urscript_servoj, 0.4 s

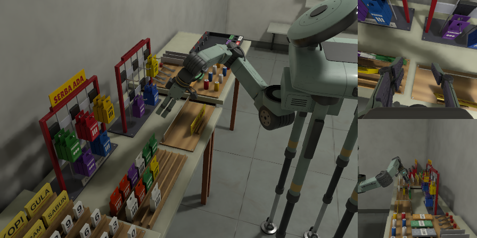R joints 54 108 -61 121 -87 94 -111, 686 81 966, 50 2 -86, 5 -100 1, 61. Torso joints 528. Base. Camera 369 1159 1729, 18 -79 -59, -97 -23 0
servoj([0.9377, 1.8931, -1.0595, 2.1127, -1.5236, 1.6347, -1.9453])
rq_move(126)
set_torso([0.528])
set_base([0.000, 0.000, 0.0000])

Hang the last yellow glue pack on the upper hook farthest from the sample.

servoj([0.7249, 1.9549, -1.1509, 2.1156, -1.5410, 1.5932, -1.7945])
set_base([0.000, 0.000, -0.0001])
